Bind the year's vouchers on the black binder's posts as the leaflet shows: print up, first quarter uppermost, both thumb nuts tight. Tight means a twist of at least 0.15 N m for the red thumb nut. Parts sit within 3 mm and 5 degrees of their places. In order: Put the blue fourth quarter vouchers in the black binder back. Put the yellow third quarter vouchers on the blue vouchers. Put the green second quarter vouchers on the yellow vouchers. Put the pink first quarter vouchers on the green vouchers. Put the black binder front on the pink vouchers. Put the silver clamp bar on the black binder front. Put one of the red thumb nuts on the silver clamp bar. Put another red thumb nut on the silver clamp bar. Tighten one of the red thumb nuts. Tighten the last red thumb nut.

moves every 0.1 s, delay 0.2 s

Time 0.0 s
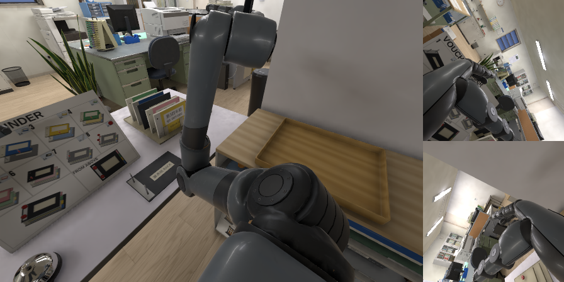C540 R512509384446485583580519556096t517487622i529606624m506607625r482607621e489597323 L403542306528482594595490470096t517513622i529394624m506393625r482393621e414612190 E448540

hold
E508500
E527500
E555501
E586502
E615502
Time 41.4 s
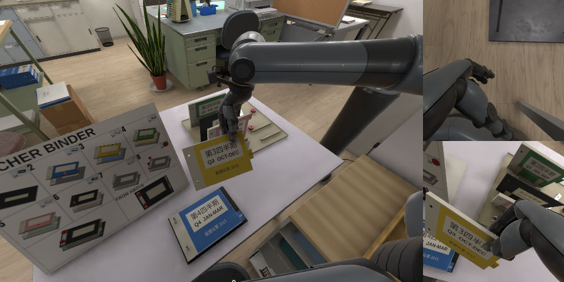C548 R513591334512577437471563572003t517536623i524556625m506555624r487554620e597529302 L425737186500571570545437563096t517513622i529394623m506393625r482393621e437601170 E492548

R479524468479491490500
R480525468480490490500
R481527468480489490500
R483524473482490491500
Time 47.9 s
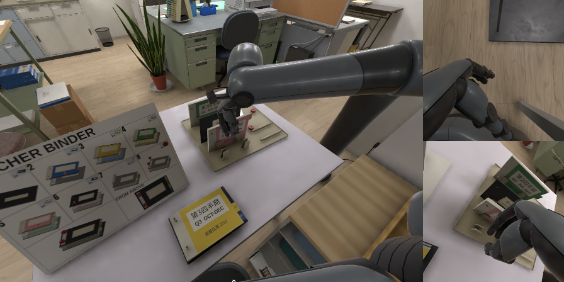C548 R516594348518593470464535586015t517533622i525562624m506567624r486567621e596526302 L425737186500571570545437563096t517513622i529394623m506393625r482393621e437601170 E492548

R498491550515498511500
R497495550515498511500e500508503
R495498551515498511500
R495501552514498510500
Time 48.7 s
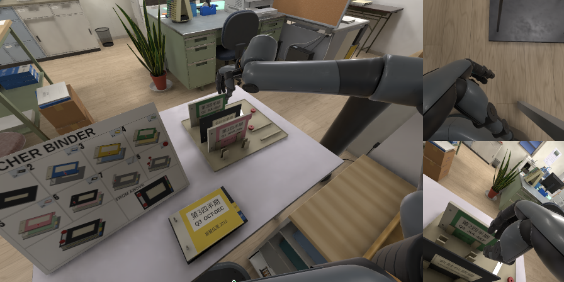C548 R512588394489598514455483588023t517527624i525566624m506567625r486567621e597534304 L425736186500571570545437563096t517513622i529394623m506393625r482393621e437601169 E492548

R496507530508499505500
hold
hold
hold
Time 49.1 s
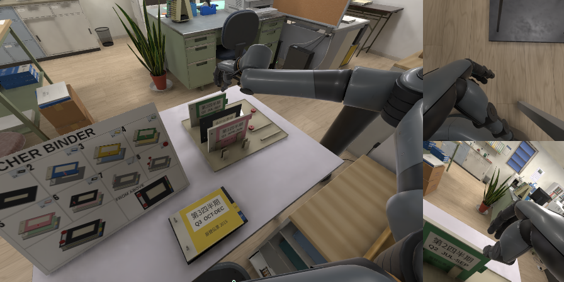C548 R510590410480594527456467583023t517527624i525566624m506567625r486567621e590542310 L426737185501571570545437563096t517513622i529394623m506393625r482393621e437601169 E492548

R497509499500500501500
R495516499500500502500
R497518499
R498516499
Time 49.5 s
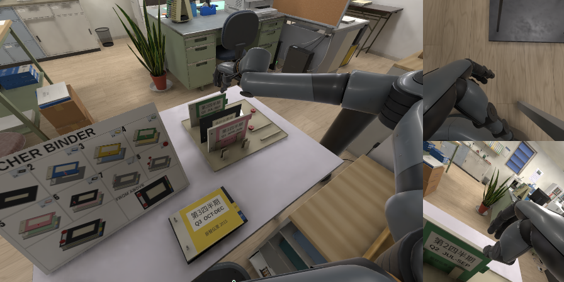C548 R509593410479594527456466583023t517527624i525566624m506567625r486567621e590543310 L426737186500571570545437563096t517513622i529394623m506393625r482393621e437601170 E492548

R498516499
R499516499
R500515500501500500500
R500514500
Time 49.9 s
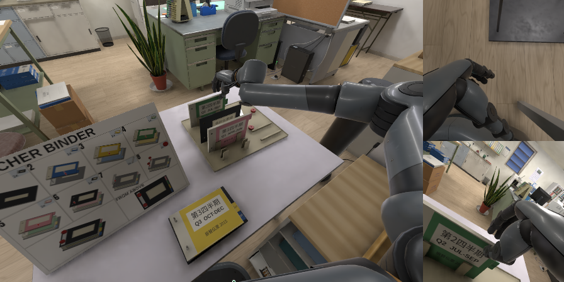C548 R508600410479594527456466583023t517527624i525566624m506567625r486567621e590549311 L426737186500571570545437563096t517513622i529394623m506393625r482393621e437601170 E492548

R500509500
hold
hold
Rt500504500i500498500m500497500r500497500
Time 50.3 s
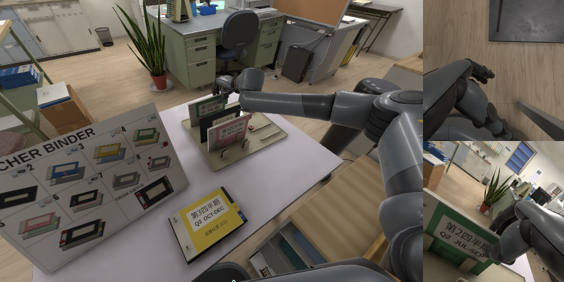C548 R508605410479594528456465583023t517527624i525566624m506567625r486567621e590553311 L426737186500571570545437563096t517513622i529394623m506393625r482393621e437601170 E492548

Rt500506500i500496500m500494500r500495500
Rt500506500i500496500
Rt500506500i500495500m500494500r500495500
Rt500505500i500495500m500494500r500495500
Rt500505500i500495500m500494500r500495500
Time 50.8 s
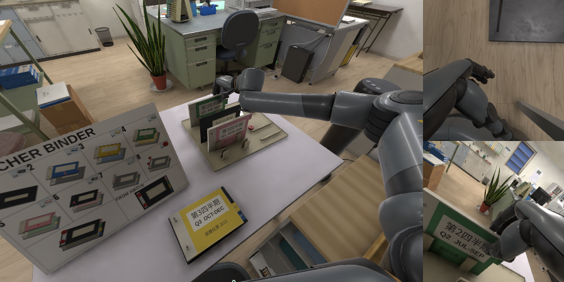C548 R508605410479594528456465583013t517532624i525563625m506561625r486562621e590553311 L426737186500571570545437563096t517513622i529394623m506393625r482393621e437601170 E492548

Rt500500499i500495500m500499499r500497500
Rt500500499i500495500r500501500
Rt500504499i500499500m500498499r500499500
Rt502515496i500495497m500494498r500498499
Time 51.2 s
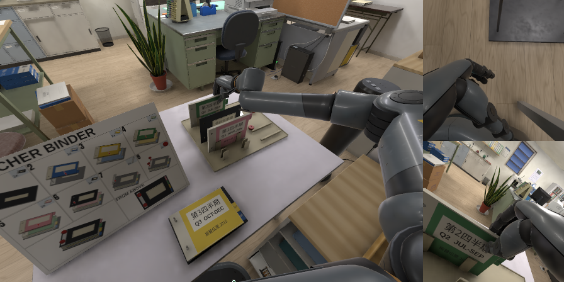C548 R508605410479594528456465583008t516533624i524558625m506558625r486559621e590553311 L426737186500571570545437563096t517513622i529394623m506393625r482393621e437601170 E492548

Rt503525491i499489495m500491497r500496499
Rt504532486i499484493m500489495r500495498
hold
Rt504529487
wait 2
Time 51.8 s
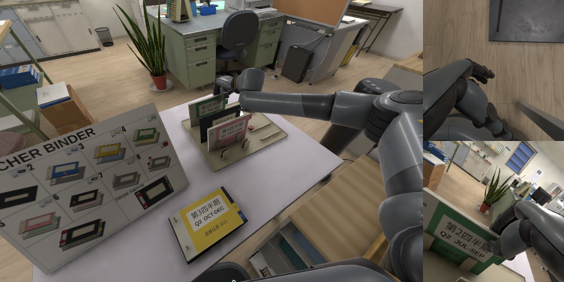C548 R508605409479594527456466583004t516536623i524557624m506557625r486558621e590553311 L425737186500571570545437563096t517513622i529394623m506393625r482393621e437601170 E492548

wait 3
R500499501
hold
R500499500
hold
R500497500
R500488500499500500500
R501477501498500499500
R500464501497500498500e496468501
